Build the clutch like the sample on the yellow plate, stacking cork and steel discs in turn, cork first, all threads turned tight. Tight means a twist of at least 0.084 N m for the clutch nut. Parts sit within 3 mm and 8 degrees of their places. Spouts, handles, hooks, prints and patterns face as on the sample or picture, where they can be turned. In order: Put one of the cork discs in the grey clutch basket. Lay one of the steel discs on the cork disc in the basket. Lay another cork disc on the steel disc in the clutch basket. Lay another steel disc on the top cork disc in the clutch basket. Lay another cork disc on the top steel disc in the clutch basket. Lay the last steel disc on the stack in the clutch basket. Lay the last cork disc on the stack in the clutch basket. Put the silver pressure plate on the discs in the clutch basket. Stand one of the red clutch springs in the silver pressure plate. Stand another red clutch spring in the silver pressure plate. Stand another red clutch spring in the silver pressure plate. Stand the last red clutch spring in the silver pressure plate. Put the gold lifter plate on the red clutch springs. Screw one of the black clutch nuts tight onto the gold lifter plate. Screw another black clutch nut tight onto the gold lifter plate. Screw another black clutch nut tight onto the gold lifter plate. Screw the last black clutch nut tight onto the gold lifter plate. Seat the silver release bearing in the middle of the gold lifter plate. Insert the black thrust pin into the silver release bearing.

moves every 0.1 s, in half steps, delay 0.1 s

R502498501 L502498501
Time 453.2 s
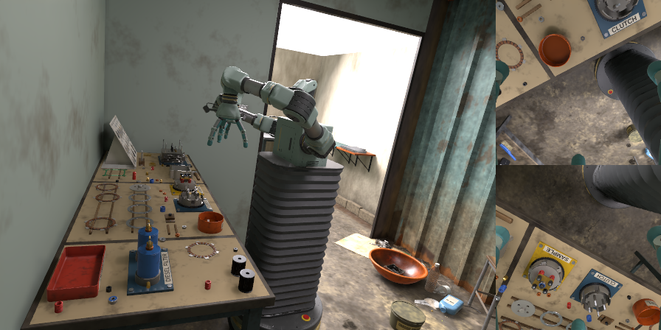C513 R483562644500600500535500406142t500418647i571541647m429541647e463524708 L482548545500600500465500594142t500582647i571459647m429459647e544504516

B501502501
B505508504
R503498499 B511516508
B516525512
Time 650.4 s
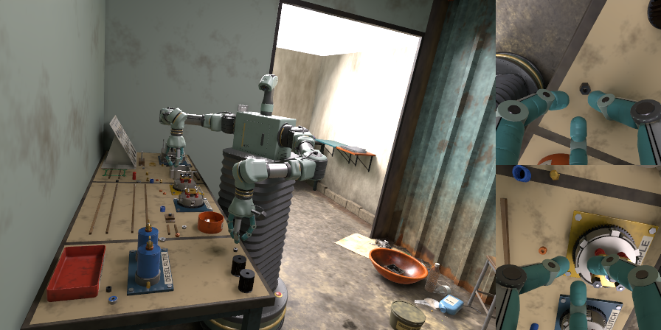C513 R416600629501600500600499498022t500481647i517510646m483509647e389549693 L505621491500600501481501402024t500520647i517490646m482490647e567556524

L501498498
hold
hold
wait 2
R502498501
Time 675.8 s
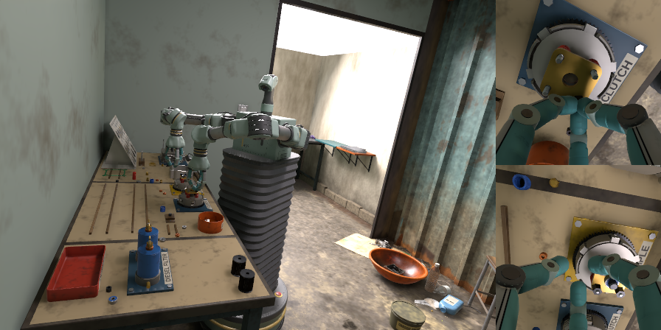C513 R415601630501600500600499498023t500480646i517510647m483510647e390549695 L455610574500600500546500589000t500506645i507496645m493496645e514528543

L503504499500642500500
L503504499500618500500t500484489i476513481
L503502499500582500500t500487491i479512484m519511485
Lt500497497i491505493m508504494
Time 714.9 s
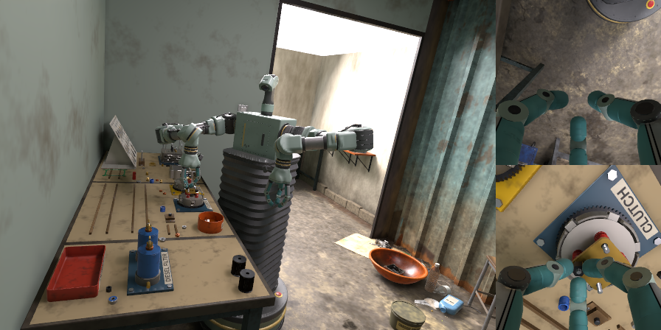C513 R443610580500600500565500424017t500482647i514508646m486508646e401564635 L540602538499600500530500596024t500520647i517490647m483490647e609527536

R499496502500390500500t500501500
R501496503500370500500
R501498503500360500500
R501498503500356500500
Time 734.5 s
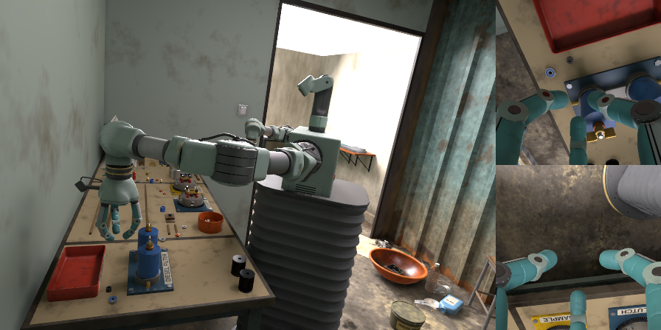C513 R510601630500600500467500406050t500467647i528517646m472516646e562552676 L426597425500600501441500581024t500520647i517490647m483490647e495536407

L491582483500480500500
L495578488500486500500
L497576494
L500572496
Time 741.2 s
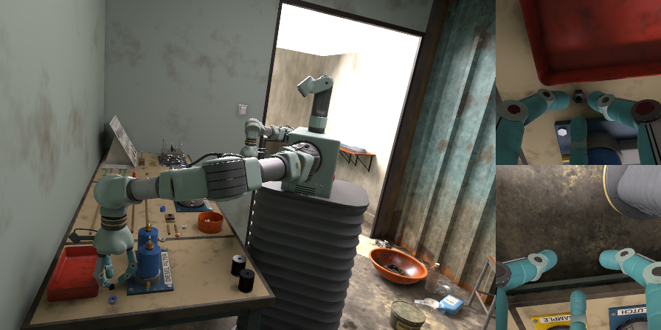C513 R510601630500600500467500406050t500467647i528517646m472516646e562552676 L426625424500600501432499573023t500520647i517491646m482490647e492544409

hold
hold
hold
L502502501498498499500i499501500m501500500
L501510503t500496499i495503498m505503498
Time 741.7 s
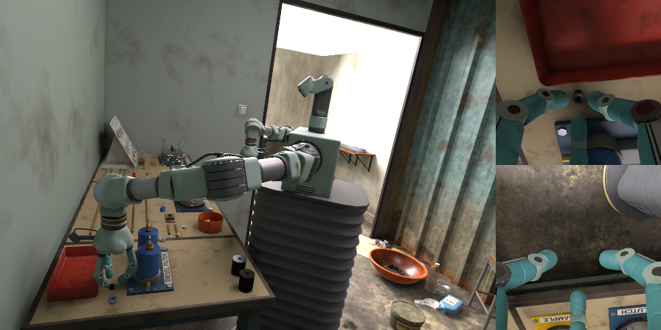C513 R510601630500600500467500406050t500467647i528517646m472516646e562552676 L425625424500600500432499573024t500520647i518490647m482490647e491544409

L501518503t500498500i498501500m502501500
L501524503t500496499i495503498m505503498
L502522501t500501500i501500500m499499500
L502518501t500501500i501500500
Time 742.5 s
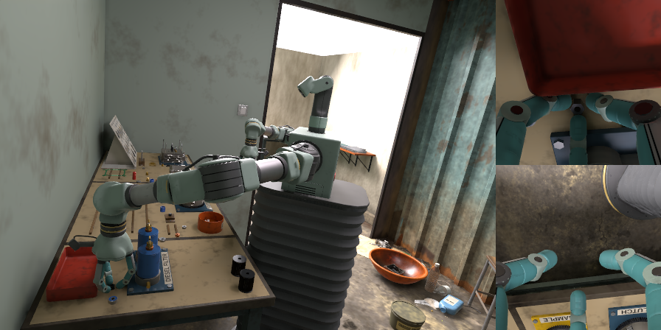C513 R510601630500600500467500406050t500467647i528517646m472516646e562552676 L425630424500600500431500572019t500517646i515492646m485491646e490546410

Lt500495498i493504497m507504497
Lt500491496i488507494m512507494
L504500500t500491496i489506494m511507494
Li491505495
Lt500493497
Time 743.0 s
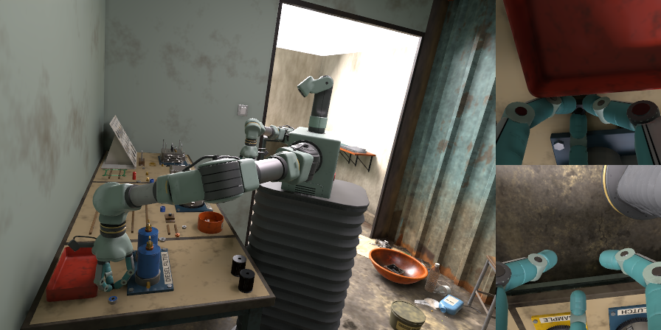C513 R510601630500600500467500406050t500467647i528517646m472516646e562552676 L425631424500600500431500572009t500514644i510494644m490494644e490546410

hold
hold
L502488501
L502476501
L502450501
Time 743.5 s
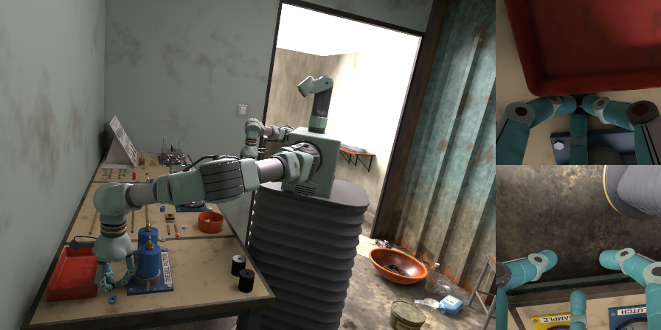C513 R510601630500600500467500406050t500467647i528517646m472516646e562552676 L425630424500600500431500572008t500513645i510494644m489494644e490546410

L501426503
L499400509500498500500
L496382519500494500500
L489372535500486500500
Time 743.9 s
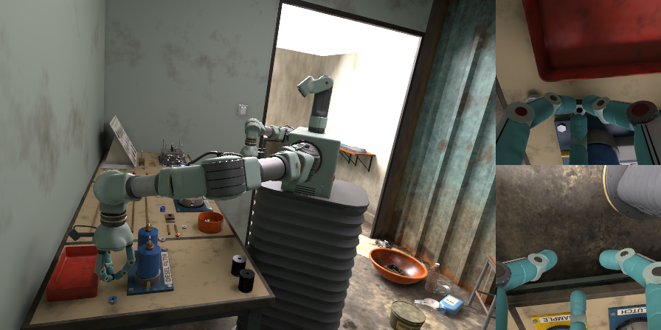C513 R510601630500600500467500406050t500467647i528517646m472516646e562552676 L425619425500600500431500572008t500513645i510494644m489494644e492542409

L483370555500478500500
L475378576500470500500
L471388592500464500500
L469402607500458500500
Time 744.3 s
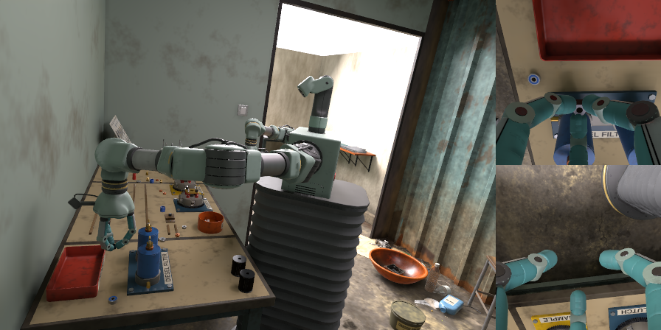C513 R510601630500600500467500406050t500467647i528517646m472516646e562552676 L422600433500600500423500564008t500513645i510494644m489494644e488535412

L468414616500454500500
L470426621500450500500
L474438621500450500500
L479448622500450500500
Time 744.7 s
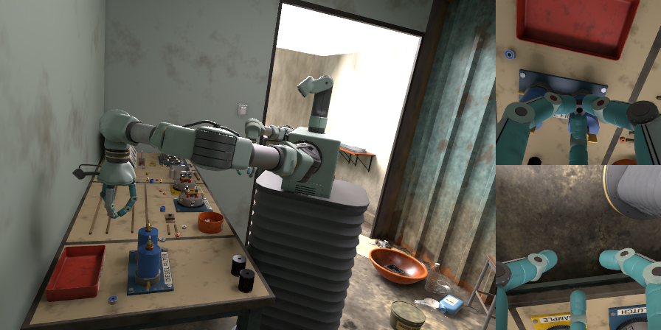C513 R510601630500600500467500406050t500467647i528517646m472516646e562552676 L417589448500600500411500546008t500513645i510494644m489494644e482530419

L482456621500450500500
L484464620500450500500
L489470620500450500500
L491474620500450500500
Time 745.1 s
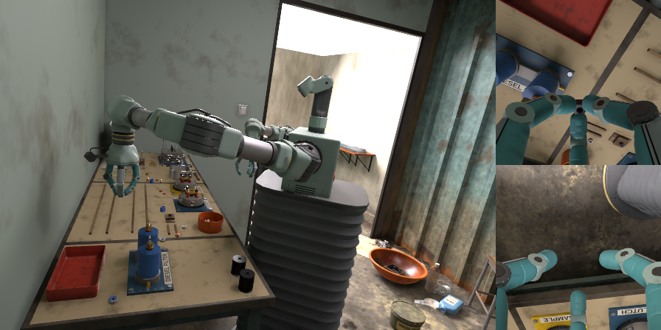C513 R510601630500600500467500406050t500467647i528517646m472516646e562552676 L413581469500600499401500517008t500513645i510494644m489494644e472525433

L497478618502450501500
L500482617502450501500m509504496
L505486616502450501500
L508488615500450500500
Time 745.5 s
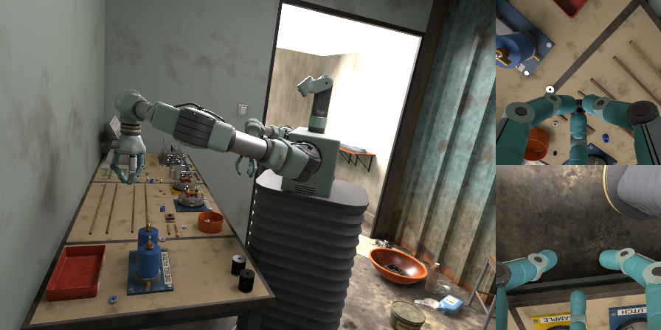C513 R510601630500600500467500406050t500467647i528517646m472516646e562552676 L412578486500600500400500494008t500513645i510494644m490494644e468524442

L512490615500450500500
L516494613500448500500
L521496613502448501500
L524500611502448501500
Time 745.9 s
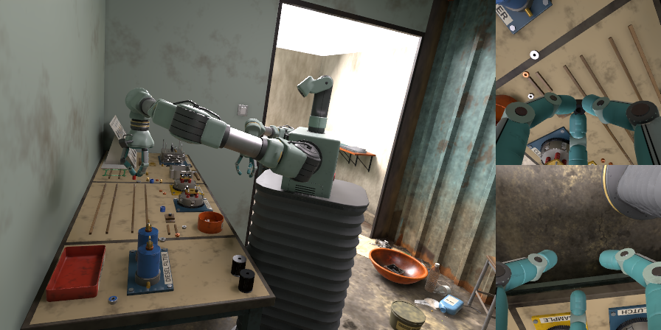C513 R510601630500600500467500406050t500467647i528517646m472516646e562552676 L413577506500600499407500464008t500513645i510494644m490494644e462523457

L527502610502450501500
L531506610500450500500
L534506609500450500500
L539510610500450500500
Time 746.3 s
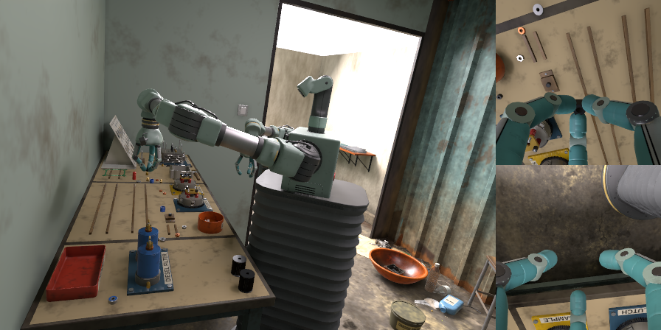C513 R510601630500600500467500406050t500467647i528517646m472516646e562552676 L416577521500600500418500443008t500513645i510494644m490494644e460524465

L541512609500450500500
L547516607502450501500
L551518605502450501500
L555522605502450501500
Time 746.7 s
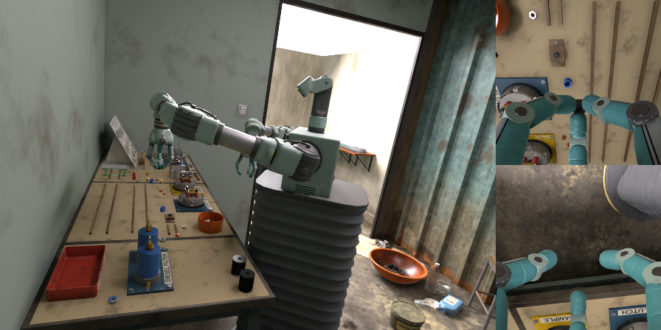C513 R510601630500600500467500406050t500467647i528517646m472516646e562552676 L423580541500600499439499421008t500513645i510494644m490494644e457527481

L558524604500450500500i492505496m509505495
L562530605500448500500
L568532603500448500500
L570540602502450501500
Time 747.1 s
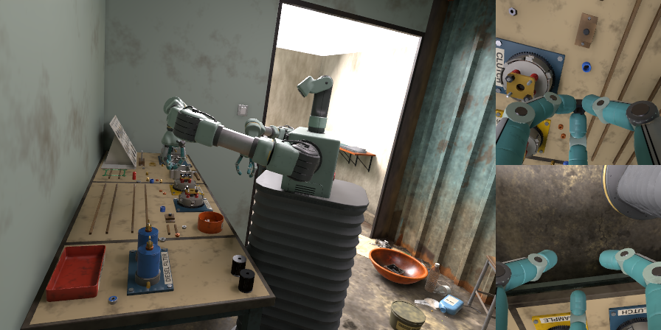C513 R510601630500600500467500406050t500467647i528517646m472516646e562552676 L432584558500600499462499407008t500513645i510495644m490494644e458531494

L574544600502450501500
L574554596502452501500
L572558587503454499500
L562560572503462499500
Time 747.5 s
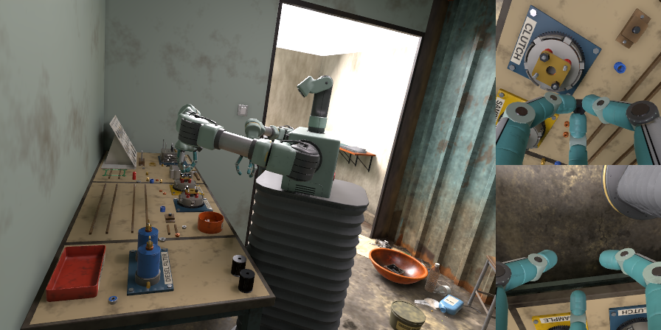C513 R510601630500600500467500406050t500467647i528517646m472516646e562552676 L443591574500600499488499401008t500513645i510495645m490494644e459538507

L551560557501470498500
L535558539500480500500
L524554523500488500500
L515548511
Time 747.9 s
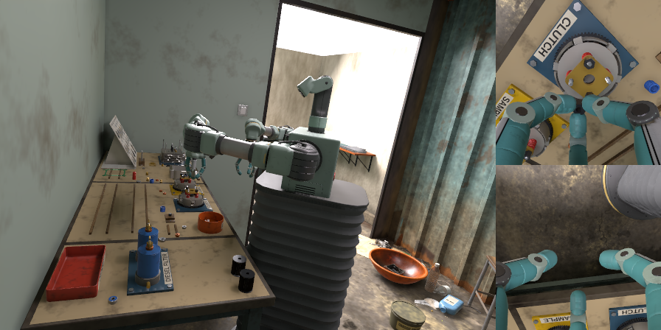C513 R510601630500600500467500406050t500467647i528517646m472516646e562552676 L450600583500600500503500400008t500513645i510495645m490494644e461544513

L508538502
L504524498
L502512497
hold
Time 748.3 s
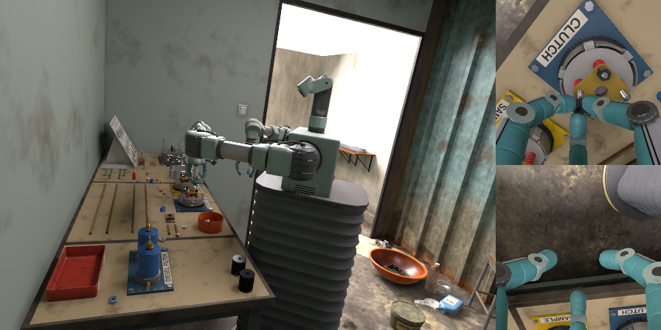C513 R510601630500600500467500406050t500467647i528517646m472516646e562552676 L451607584500600500505500400008t500513645i510495645m490494644e461549514

hold
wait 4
L501496494
hold
hold
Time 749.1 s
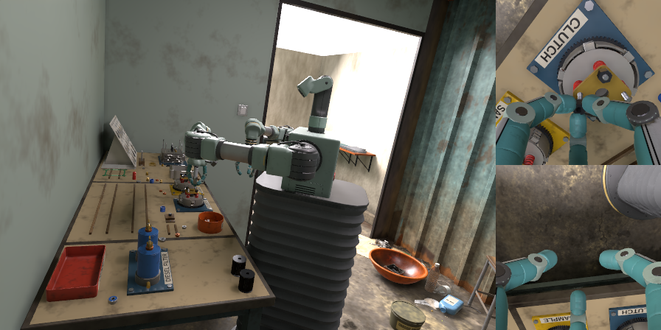C513 R510601630500600500467500406050t500467647i528517646m472516646e562552676 L451608584500600500505500400008t500513645i510495645m490494644e461549514

Li491504495m508506494
hold
hold
L502498497
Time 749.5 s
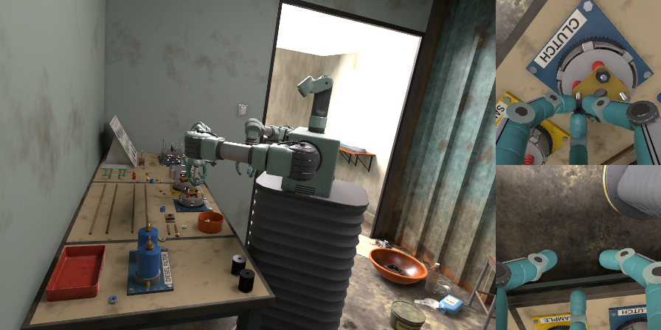C513 R510601630500600500467500406050t500467647i528517646m472516646e562552676 L451608584500600500505500400008t500513645i510494644m490494644e461549514

L506500494
L506504494502498501500
L506506494
L503508495
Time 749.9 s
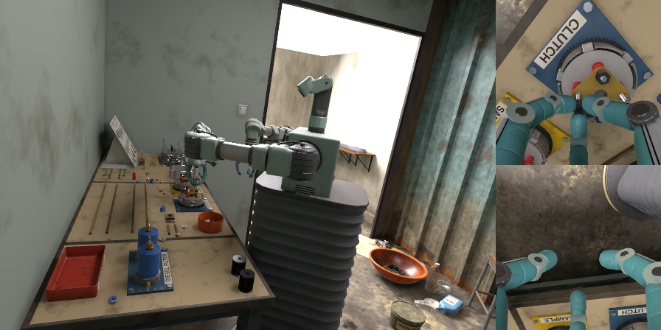C513 R510601630500600500467500406050t500467647i528517646m472516646e562552676 L452608583500600500506500400008t500513645i510494644m490494644e461550513

L502510497500500500500
L502510497
L502512497
L502512497m509504496
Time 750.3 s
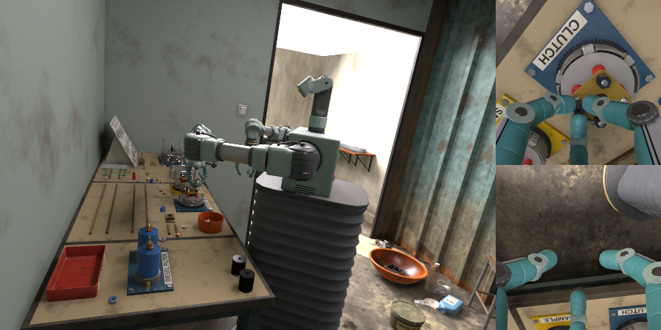C513 R510601630500600500467500406050t500467647i528517646m472516646e562552676 L452610583500600500506500400008t500513645i510494644m490494644e461551513

L502512497
L502508497
L502496497
hold
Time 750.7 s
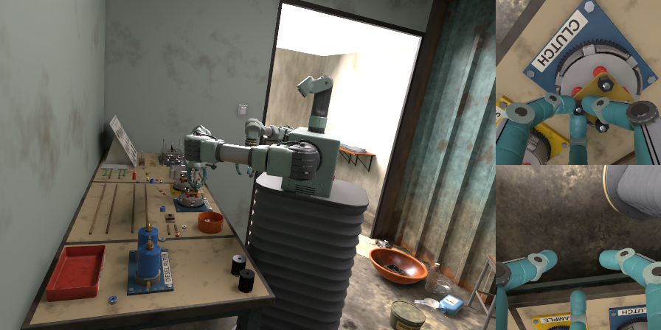C513 R510601630500600500467500406050t500467647i528517646m472516646e562552676 L452611583500600500506500400008t500513644i510494644m490494644e461552513

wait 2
L502498497
hold
L502498497500506500500t500493497i490507494m510506494
L502498497500540500500t500492496m511507493
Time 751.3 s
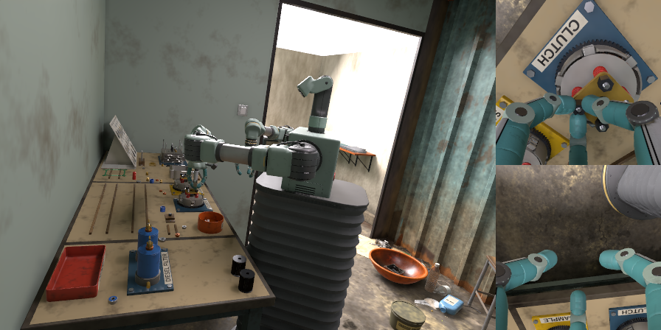C513 R510601630500600500467500406050t500467647i528517646m472516646e562552676 L452611583500600500506500400008t500513644i510494644m490494644e461552513

L502498497500584500500i489507493
L502498497500622500500m512507493
L500498496500642500500
L500498496500648500500
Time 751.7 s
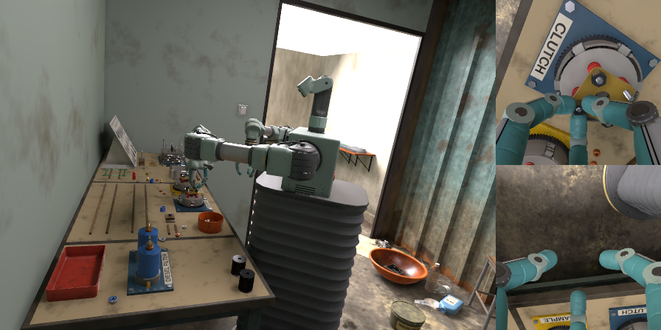C513 R510601630500600500467500406050t500467647i528517646m472516646e562552676 L452611583500600500464500407008t500513644i510494644m490494644e461548513

L500498496500650500500
L499498497500652500500
L499498497500652500500
L499498497500652500500
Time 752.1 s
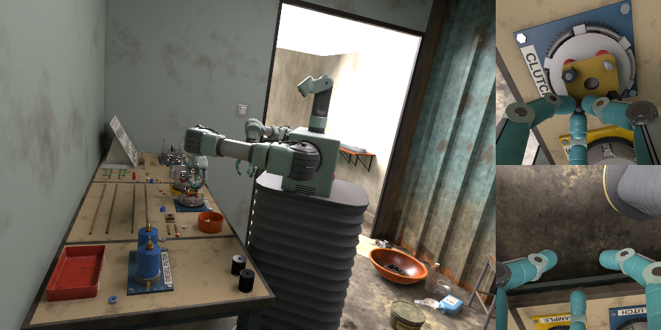C513 R510601630500600500467500406050t500467647i528517646m472516646e562552676 L452611583500600500412500452008t500513644i510494644m490494644e461545513

L499498497500652500500
L501498498500652500500
L501498498500652500500
L501498498500652500500
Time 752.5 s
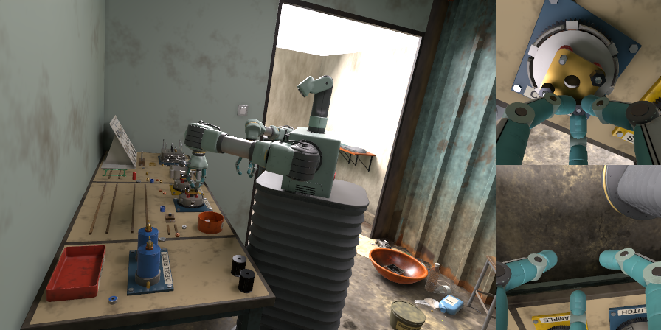C513 R510601630500600500467500406050t500467647i528517646m472516646e562552676 L452611583500600499408500540008t500513644i510494644m490494644e462540514

L501498498500652500500
L501498498500652500500
L501498498500652500500
L501498498500652500500
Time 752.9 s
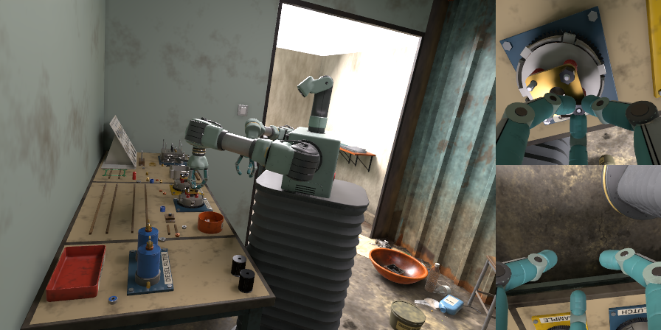C513 R510601630500600500467500406050t500467647i528517646m472516646e562552676 L452611583500600499466500594008t500513644i510494644m490494644e462537515

L501498498500652500500i490508493m512506493
L501498498501652498500
L501498498501652498500e502500501
L502498497500652500500
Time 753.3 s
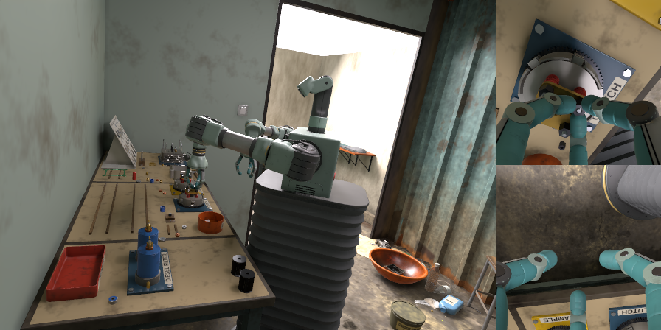C513 R510601630500600500467500406050t500467647i528517646m472516646e562552676 L452611583500600500545500589008t500513644i510494644m490494644e462535515

L502498497500652500500
L502498497500652500500
L502498497500652500500
L502498497500650500500
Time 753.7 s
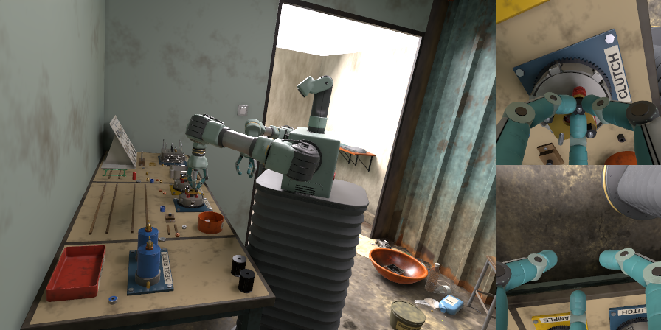C513 R510601630500600500467500406050t500467647i528517646m472516646e562552676 L452611583500600500592500539008t500513644i510495644m490494644e463535515

L502498497500648500500
L502498497500630500500
L502498497500606500500t500494497i491506495m509505495
L502496497500570500500t500498499i496502498m504502498
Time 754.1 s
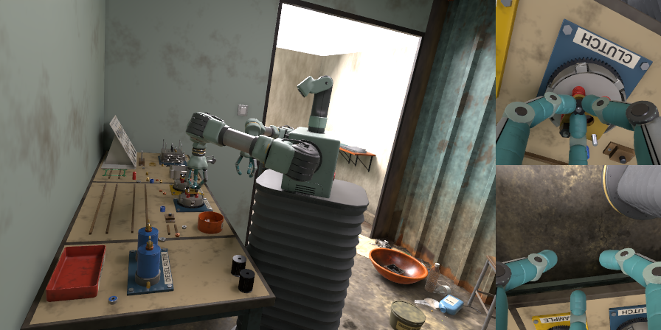C513 R510601630500600500467500406050t500467647i528517646m472516646e562552676 L452611583500600500589500455008t500513644i510495644m490494644e463533516

L502494497t500500499i499500500m500501500
L502488497500508500500t500499500i499500500m500501500
L502484497500488500500t500499500m501500500
L502484497500458500500i499501499
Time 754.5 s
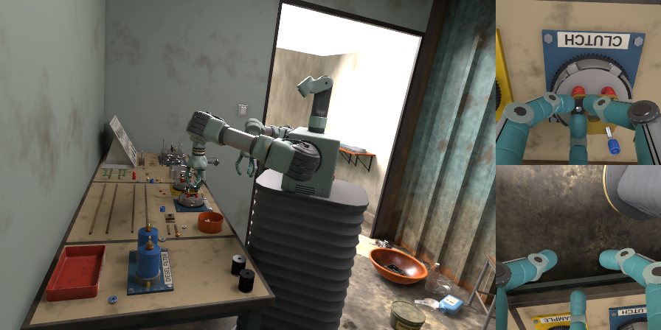C513 R510601630500600500467500406050t500467647i528517646m472516646e562552676 L452611583500600500578500437011t500514645i511493645m489494645e463532516

L502488497500428500500
L502492497500396500500i499501499
L501496498500374500500t500501501i502499501m498499501
L501496498500362500500t500503501i503498501m497499501
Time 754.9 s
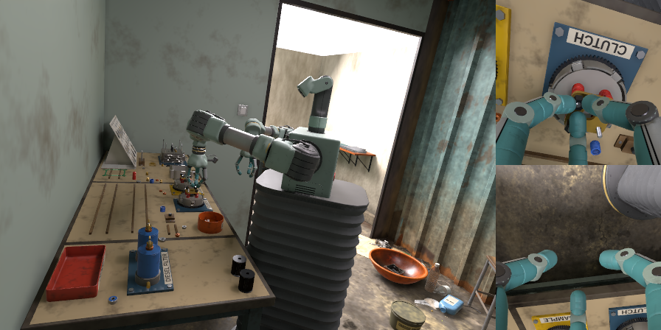C513 R510601630500600500467500406050t500467647i528517646m472516646e562552676 L452609583500600500596500471008t500513645i510494644m490494645e463532516

L502498497502356501500t500503501i504498502m496498501
L504498498502356501500m497499501
L502498497502354501500t500501501i502499501m498499501e496518502
L502498497500354500500t500501501
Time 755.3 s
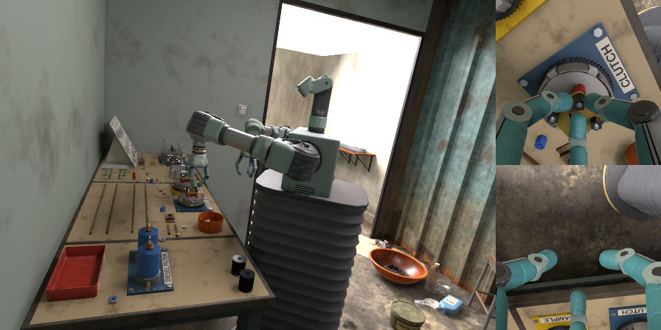C513 R510601630500600500467500406050t500467647i528517646m472516646e562552676 L452609583500600500589500545015t500516646i514492646m486492646e463533515

L502496497500354500500
L502498497500354500500
L502498497500354500500
L502498497502354501500
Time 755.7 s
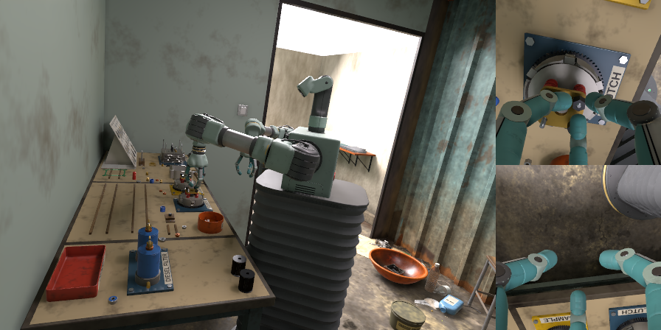C513 R510601630500600500467500406050t500467647i528517646m472516646e562552676 L452609583500600500532500595017t500517647i514492646m486492646e462535515

L502496497502352501500
L502496497500352500500
L502496497500354500500e498526503
L503498499500354500500
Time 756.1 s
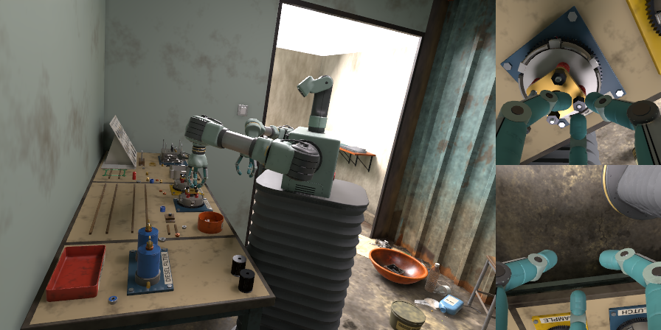C513 R510601630500600500467500406050t500467647i528517646m472516646e562552676 L452609583500600500465500594017t500517647i514492646m486492646e462536514

L502498497500354500500
L502498497502354501500
L502498497502354501500
L502498497500354500500
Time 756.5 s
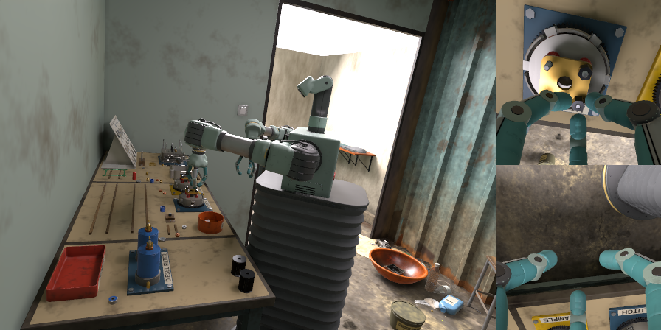C513 R510601630500600500467500406050t500467647i528517646m472516646e562552676 L452609583500600500405500532017t500517647i514492646m486492646e461540513

L501496498500354500500
L501498498500352500500
L503498499500354500500
L502498497500354500500
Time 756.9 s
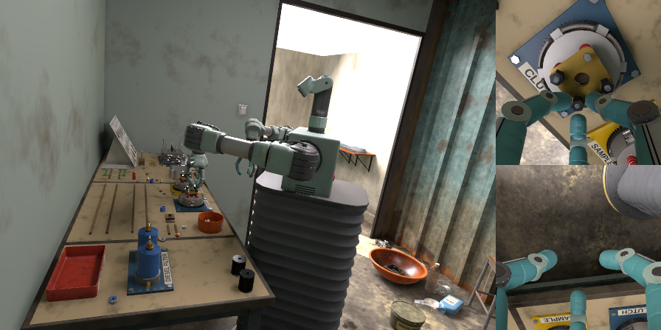C513 R510601630500600500467500406050t500467647i528517646m472516646e562552676 L451609583500600500406500465017t500517647i514492646m486492646e461543513

L502498497502356501500
L502500497502378501500
L502502497502406501500
L502502497500440500500
